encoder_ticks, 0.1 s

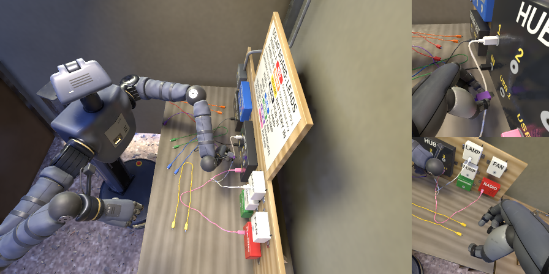R joints 136 83 -94 121 -68 83 -146, 387 -285 361, -7 25 -97, 96 26 0, 24, tips 15 20 125, 15 74 125, 6 43 74, -10 40 66, -22 39 59. L joints 102 7 -125 76 -103 101 14, 632 175 108, 58 27 -77, 42 -91 0, 3, tips 17 -35 124, 15 -61 126, 6 -46 63, -10 -43 56, -22 -42 51. Torso joints 635. Base. Camera 666 -411 1116, -17 54 -83, 93 36 5
3595,2998,978,3429,1270,2988,389,24,15,20,125,15,74,125,6,43,74,-10,40,66,-22,39,59,3205,2131,625,2910,871,3196,2202,3,17,-35,124,15,-61,126,6,-46,63,-10,-43,56,-22,-42,51,635,0,0,2048

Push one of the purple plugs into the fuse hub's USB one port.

3595,2997,978,3428,1270,2988,389,24,15,20,125,14,74,125,6,44,74,-10,40,66,-21,40,59,3205,2133,625,2913,870,3194,2206,0,18,-60,114,20,-35,114,6,-45,62,-10,-43,55,-22,-42,51,635,0,0,2048
